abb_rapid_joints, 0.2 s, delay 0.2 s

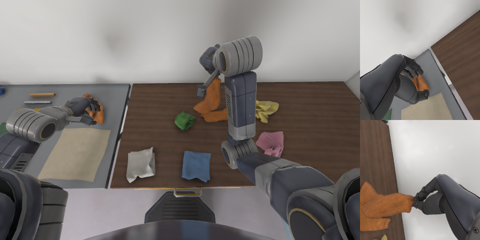R joints -7 43 -12 111 -5 -104 -33, 534 -127 1113, 38 -42 -82, 79 61 5, 0, tips 16 41 125, 22 52 126, 8 51 126, -12 47 122, -28 49 109. L joints 101 62 -96 121 45 -54 25, 435 341 982, 20 0 -98, -98 -2 -20, 40, tips 15 -19 125, 21 -74 125, 4 -74 125, -12 -75 122, -27 -77 109. Torso joints 623. Base. Head 0 57. Camera 102 1 1471, 54 0 -84, 0 -100 0
T_ROB_R: MoveAbsJ [-6.7,43.4,-12.4,110.9,-4.9,-103.9,-32.6], vmax, fine, tool0;
T_ROB_R: g_MoveTo 0.0;
T_ROB_R: Set_thumb [16.1,40.6,125.1];
T_ROB_R: Set_index [22.3,51.5,126.1];
T_ROB_R: Set_middle [8.2,51.1,126.1];
T_ROB_R: Set_ring [-12.5,46.9,121.8];
T_ROB_R: Set_little [-27.8,48.8,108.7];
T_ROB_L: MoveAbsJ [101.2,62.2,-95.8,121.3,44.7,-54.3,24.8], vmax, fine, tool0;
T_ROB_L: g_MoveTo 40.4;
T_ROB_L: Set_thumb [15.1,-19.0,124.5];
T_ROB_L: Set_index [21.2,-74.4,125.4];
T_ROB_L: Set_middle [3.9,-74.4,125.1];
T_ROB_L: Set_ring [-12.3,-74.8,121.6];
T_ROB_L: Set_little [-27.5,-77.2,108.9];
Set_torso [623.3];
Set_base [0.0,0.0,0.0];
Set_head [-0.1,57.4];

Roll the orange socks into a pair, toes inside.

T_ROB_R: MoveAbsJ [-6.4,42.0,-12.5,110.8,-5.0,-102.5,-32.6], vmax, fine, tool0;
T_ROB_R: Set_thumb [20.5,81.8,101.2];
T_ROB_R: Set_index [18.2,27.0,113.9];
T_ROB_R: Set_middle [5.1,39.3,118.7];
T_ROB_R: Set_ring [-12.5,46.4,121.7];
T_ROB_R: Set_little [-27.7,48.8,108.7];
T_ROB_L: g_MoveTo 40.2;
T_ROB_L: Set_thumb [15.3,-18.6,124.1];
T_ROB_L: Set_index [21.3,-74.7,125.5];
T_ROB_L: Set_middle [3.8,-74.7,125.0];
T_ROB_L: Set_ring [-12.3,-74.9,121.6];
T_ROB_L: Set_little [-27.7,-76.7,109.2];
